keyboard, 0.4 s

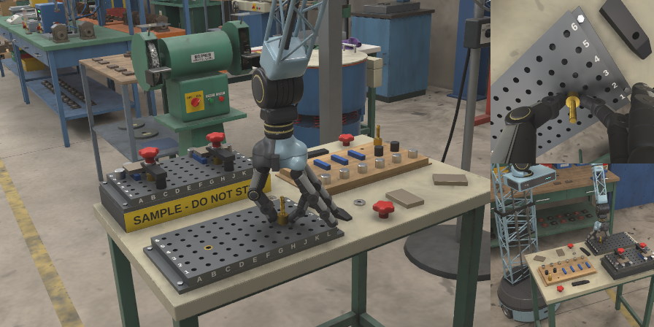R 48 522 1079, 0 100 0, 98 0 -20, 20, tips 0 -22 176, 30 108 171, 0 21 178, -30 108 171. Camera 570, -2 35 94, 100 6 0

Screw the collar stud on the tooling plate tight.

> x3 thumb 0 -10 4 middle 0 15 5
